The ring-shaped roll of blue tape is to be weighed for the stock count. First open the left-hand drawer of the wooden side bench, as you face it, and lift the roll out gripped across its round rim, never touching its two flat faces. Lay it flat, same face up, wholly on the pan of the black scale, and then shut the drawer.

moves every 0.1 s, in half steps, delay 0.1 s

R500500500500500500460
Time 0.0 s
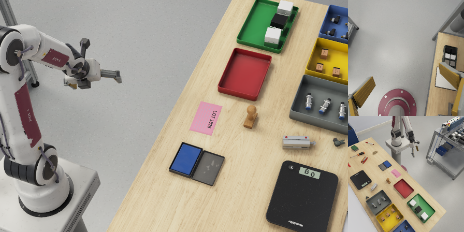C552 R418828544512589545599486501144

R512504508502502497460
R531512522504504493460
R542518531506506490500
R540518530505506489500
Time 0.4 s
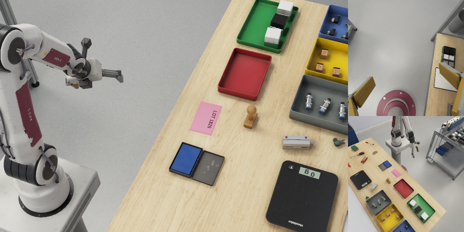C552 R421829546514588546599484499139

R534514524505504489460
R530512519502504489460
R529512518502504489500
R529512518502504489500
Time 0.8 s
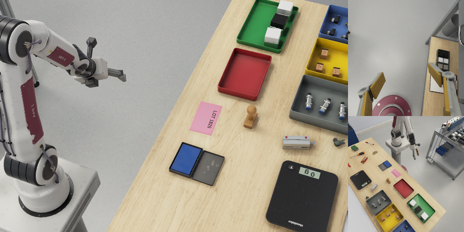C552 R427831550520586547598479496104

R526510519500504488500
R526510519500504488500
R533512523501504487500
R553520536499506480500
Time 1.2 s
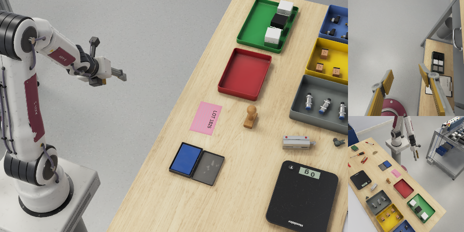C552 R432833554527584547596472494065

R571528548497508472500
R585536559493510462500
R593538562488512456500
R595538563484514454500
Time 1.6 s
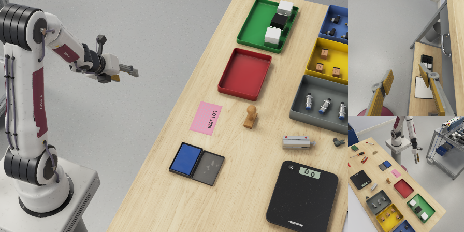C552 R444838562543579543589456491065

R593536562481516455500
R590536560480520457500
R588536559478522457500
R587536558477524462500
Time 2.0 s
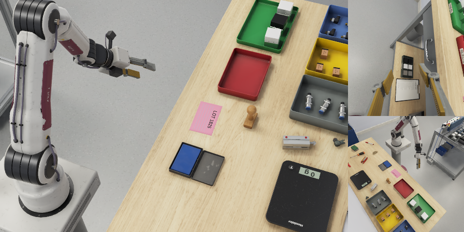C552 R457843571562572532577438489065

R587534558476528463500
R585534557477532469500
R581534554480534473500
R576532551482536479500
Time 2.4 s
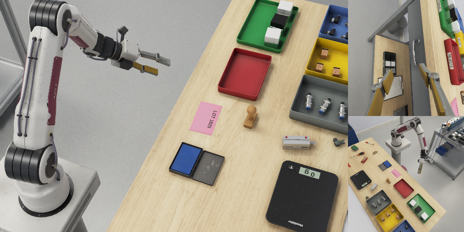C552 R472850581579560510561422487065

R571530548486536484500
R566528545490534489500
R558526539493532493500
R548522533496526495500
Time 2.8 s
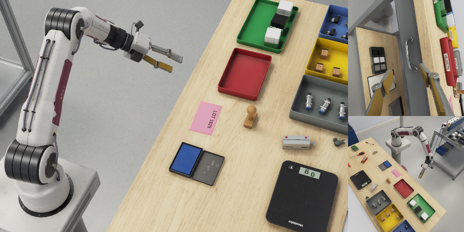C552 R482854588583555491553417482065

R531516522499518497500
R517508511
hold
hold
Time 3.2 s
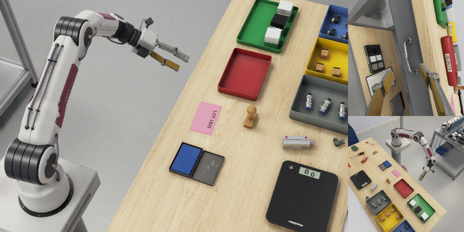C552 R487856591583554482550416478065

R500500500500500500500
R500500500
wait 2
R520510499498500499466
R542524494499498497500
R572540491499498494500
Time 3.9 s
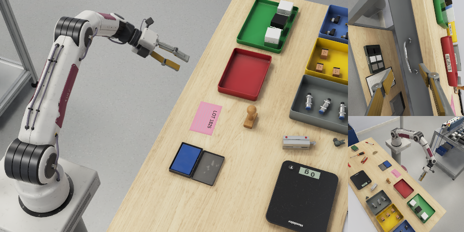C552 R489857591583553482549416478064

R589550488497498493500
R594550487497498493500
R587548487
R575542486
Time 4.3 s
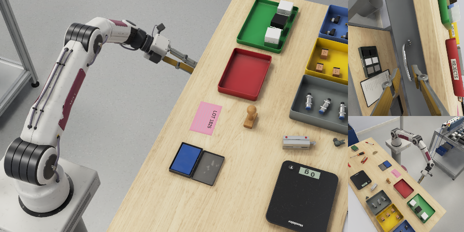C552 R502864590584550482547414480031

R564536489499498497500
R543524492
hold
hold
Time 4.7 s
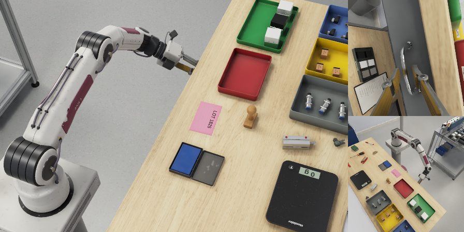C552 R511869588585550482546414480031

R503502499500500500469
hold
hold
hold
hold
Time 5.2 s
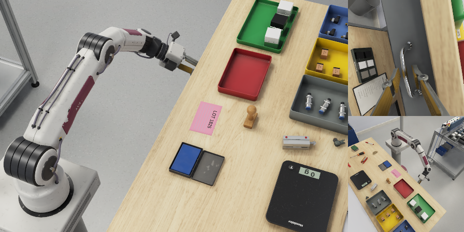C552 R512870588585549482546413481031

hold
hold
hold
hold
hold
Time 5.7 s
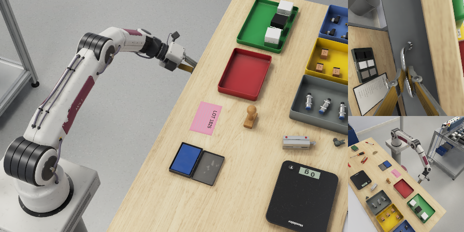C552 R512870588585549482546414480011

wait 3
R477498509
R453498522
R417498537501498503500
R388498549501498506500
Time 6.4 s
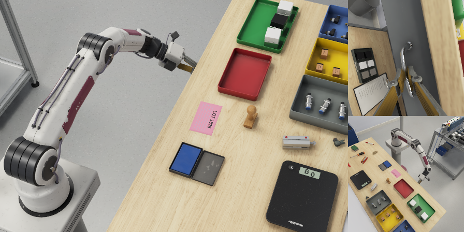C552 R511870588585549482545413480011

R372498556505498515500
R372498556506498520500
R376498553509498527500
R376498553509498527500
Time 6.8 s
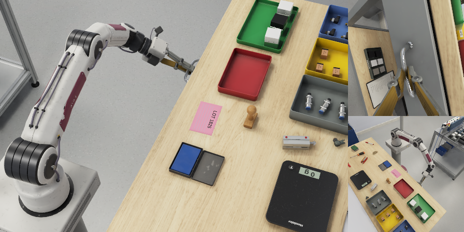C552 R493870596583554483550416477011

R374498552511500528500
R374498552508500529500
R374500552509500530500
R374500552509498530500
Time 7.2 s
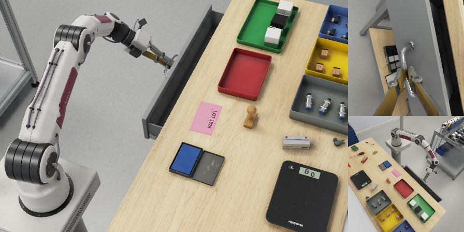C552 R474870605574566487561426472011

R374500552509498530500
R374500552509498530500
R374500552508498529500
R372500551509498530500
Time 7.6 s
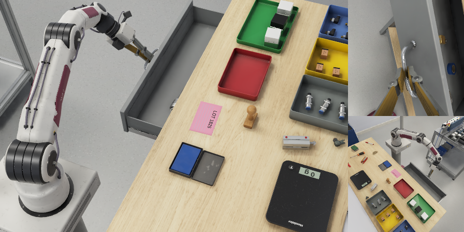C552 R452870614562578493572439467011

R372502551509498530500
R376502549509498530500
R392502543507498526500
R410502533506498520500
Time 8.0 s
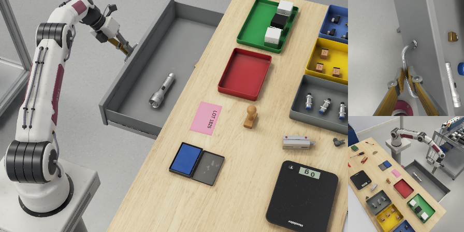C552 R433869623550586498580452464011

R442502520
R469502508499498509500
hold
hold
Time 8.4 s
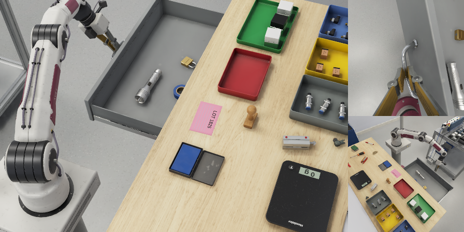C552 R424869627545589501583458462011

hold
hold
R496502495498498503517
hold
hold
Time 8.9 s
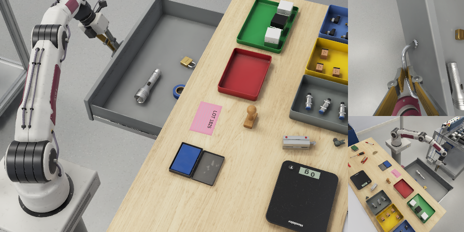C552 R424869627545589501583459462011

hold
hold
hold
R497490501
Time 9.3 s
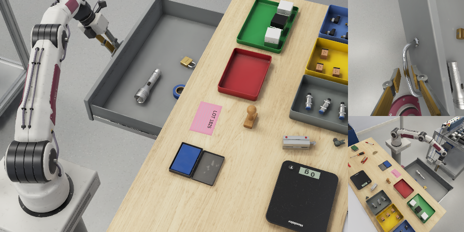C552 R423870626544590500584459463028

R486468500
R482432498502502501500
R487398491506510502500
R507380481512518503500
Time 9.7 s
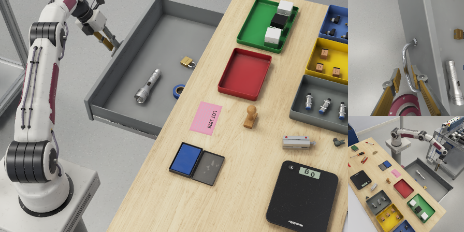C552 R421861626543590501584460462028

R532378466518526505500
R555398447520530506500
R570428431523534508500
R584460416523536508500
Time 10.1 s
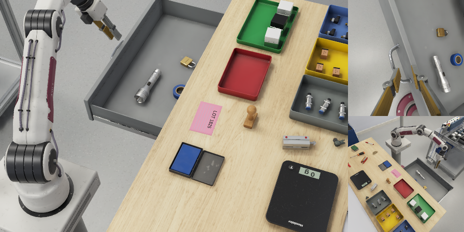C552 R426845621541591504579466448028

R592484404523536508500
R598502399523536508540
R602514397522532507540
R605524399520530506540
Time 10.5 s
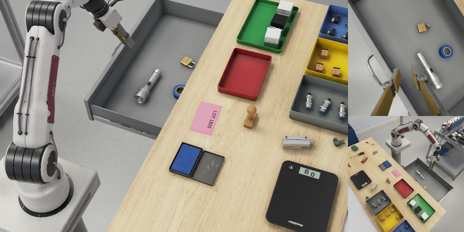C552 R443843604538592509566479428028

R608534401518528505540
R609540404518526505540
R610544406516524505540
R609548408516524505522
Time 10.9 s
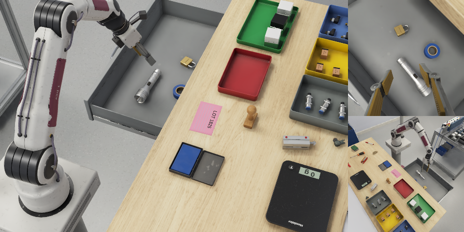C552 R460849589537592513555489418068

R609548411516524505500
R602546415515522502500
R586538429512518503500
R562528447509514501500
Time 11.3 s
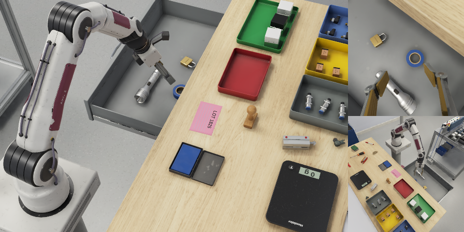C552 R475856577537592516546497411089

R538516470506508502500
R519508486
hold
hold
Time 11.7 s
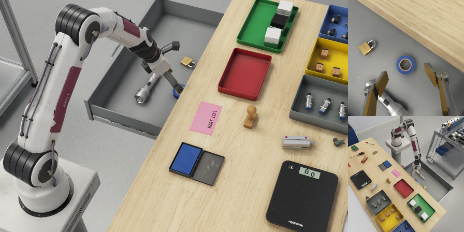C552 R482858571537591517542500409089

hold
R507522504
R512546510
R519572515
R523586517
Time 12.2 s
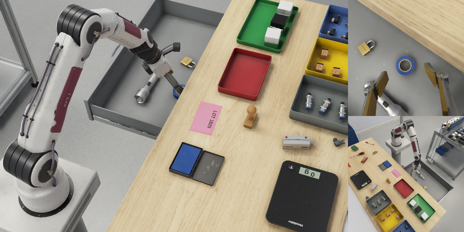C552 R483862572536592517542500409089

R524584515
R521572511
R515546507
hold
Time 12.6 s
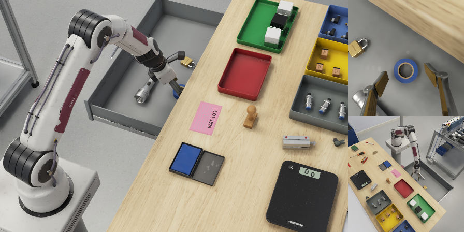C552 R486874574536592517542500409089

hold
R502502501500500500460
R500500500500500500460
R500500500500500500460
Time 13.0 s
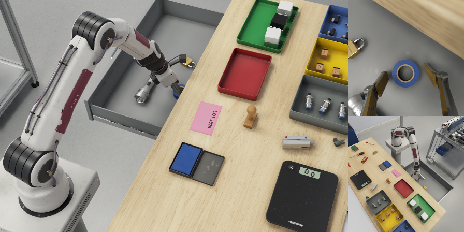C552 R487877575537591517542500409089

R500500500500500500460
R500500500500500500460
R500500500500500500490
R500500500500500500490
R500500500500500500490
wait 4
R485480493
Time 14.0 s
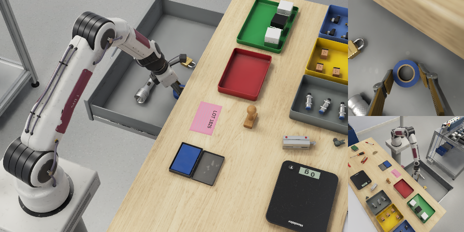C552 R487877575537592517542500409060

R468458487
R451426476
R444402469500504500500
R446382466500506500500
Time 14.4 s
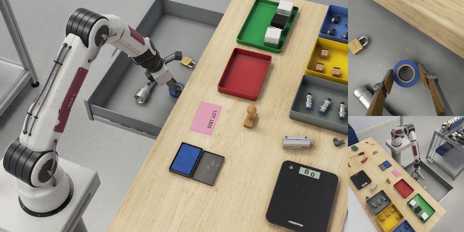C552 R482870572537591517542500409060

R456370465497510501500
R463364465497510501500
R469360463499512502500
R473358461499512502500
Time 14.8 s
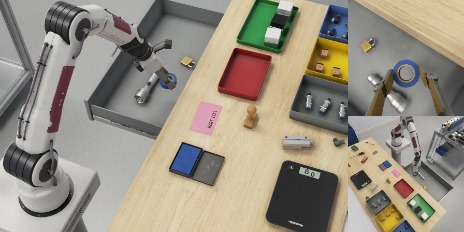C552 R475846566538591515537500407060

R481360455499514502500
R496366443499516502500
R511378427499518502500
R534398410499524502500
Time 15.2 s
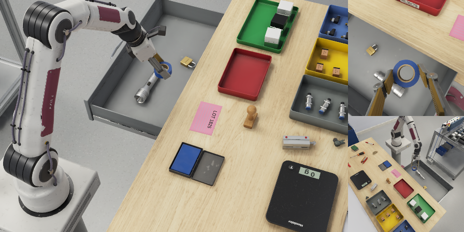C552 R473825558539591513529501404060

R554420397497532501500
R574448388497536501500
R586470384498536499500
R593488384498534499500
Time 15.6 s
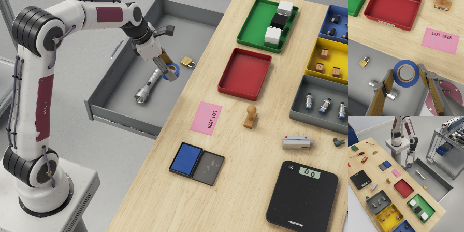C552 R483815541540592505512500401060

R595496385498532499500
R597502386498532499500
R597502386498530499500
R597502386498530499500
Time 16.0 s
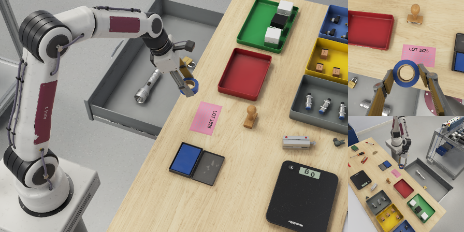C552 R497814525540592499497500400060

R598502384499530497500
R598504384499532497500
R598504384499532497500
R597504386498532499500
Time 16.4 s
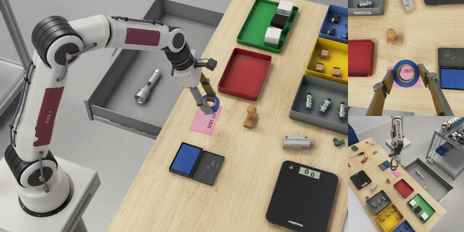C552 R512815507539592492480500402060

R597504386498532499500
R597502386498530499500
R597502386498530499500
R597502386498530499500
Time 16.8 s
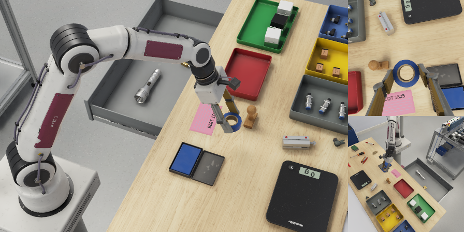C552 R528815489537592486464500407060

R597504386498532499500
R597504386499532497500
R595504385499532497500
R596502383499530497500
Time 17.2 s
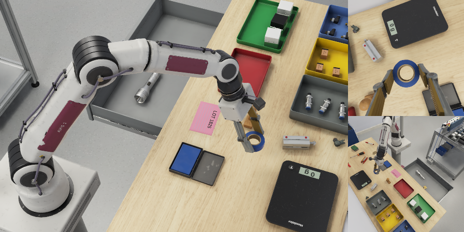C552 R543816471534592479448500414060

R598504384498530499500
R597504386498530499500
R593504391498530499500
R579502406499526497500
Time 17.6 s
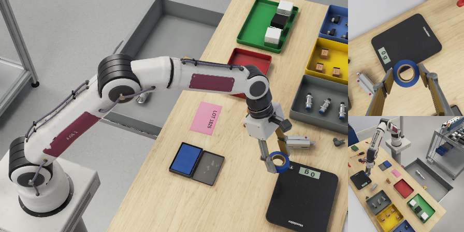C552 R561816451529592473433500426060

R563502424499520497500
R538502451
R521502475498506499500
hold
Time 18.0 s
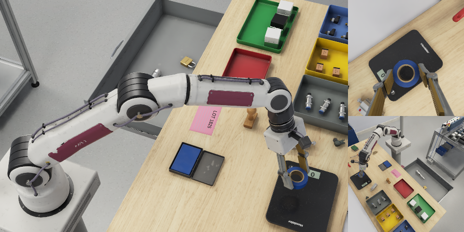C552 R568817442527592471427500432060

hold
hold
hold
R508520488
R514544474
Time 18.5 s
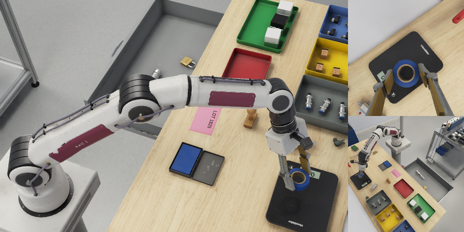C552 R569817441527591470427500432060

R523572460
R526586455
R520582465
R512566477501500498530
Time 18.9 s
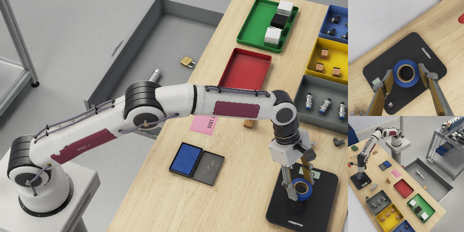C552 R572826436527592470426500432060

R504540490
R502520497
hold
hold
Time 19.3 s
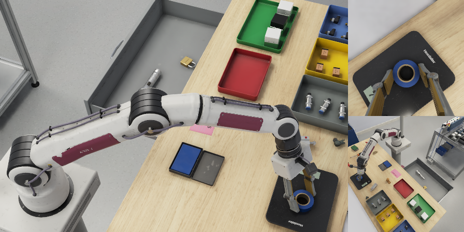C552 R574834433527592471426500432080

hold
hold
hold
R495474504
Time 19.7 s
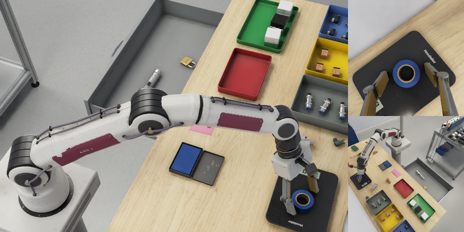C552 R574834433528592471426500432090

R492448509
R484412518
R474394529
R452406550499498502500
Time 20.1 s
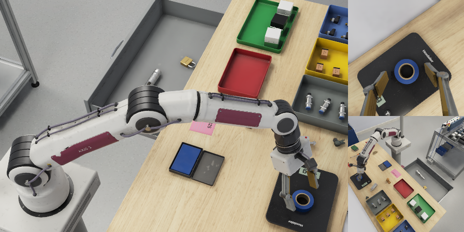C552 R572826435528592471426500432090

R430434572499496502500
R411464590499494502500
R403484600500494500460
R397494605500492500460
